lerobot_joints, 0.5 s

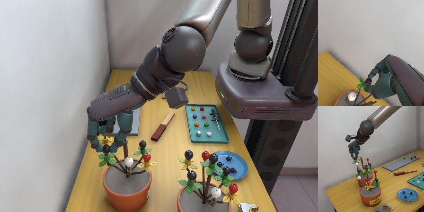R joints -48 30 8 93 -63 38 90, 473 424 192, 14 3 -99, 97 17 15, 4, tips 15 34 124, 15 61 125, 6 45 63, -10 42 56, -22 42 51. Torso joints 654. Camera 382 782 522, -2 -84 -54, -100 0 3
{"j1.pos": -48.0, "j2.pos": 30.5, "j3.pos": 8.4, "j4.pos": 92.9, "j5.pos": -63.5, "j6.pos": 38.1, "j7.pos": 89.9, "grip.pos": 4, "thumb_x.pos": 15.2, "thumb_y.pos": 34.3, "thumb_z.pos": 124.4, "index_x.pos": 15.4, "index_y.pos": 60.9, "index_z.pos": 125.3, "middle_x.pos": 6.4, "middle_y.pos": 44.8, "middle_z.pos": 62.9, "ring_x.pos": -10.4, "ring_y.pos": 42.4, "ring_z.pos": 56.1, "little_x.pos": -21.8, "little_y.pos": 41.8, "little_z.pos": 51.2, "t1.pos": 654.4}

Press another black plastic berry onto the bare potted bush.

{"j1.pos": -48.3, "j2.pos": 31.0, "j3.pos": 7.9, "j4.pos": 93.2, "j5.pos": -64.2, "j6.pos": 37.5, "j7.pos": 90.9, "grip.pos": 0, "thumb_x.pos": 17.6, "thumb_y.pos": 58.3, "thumb_z.pos": 114.9, "index_x.pos": 19.4, "index_y.pos": 37.9, "index_z.pos": 115.8, "middle_x.pos": 6.3, "middle_y.pos": 44.9, "middle_z.pos": 62.8, "ring_x.pos": -10.6, "ring_y.pos": 42.7, "ring_z.pos": 55.8, "little_x.pos": -21.4, "little_y.pos": 41.7, "little_z.pos": 51.2, "t1.pos": 654.4}
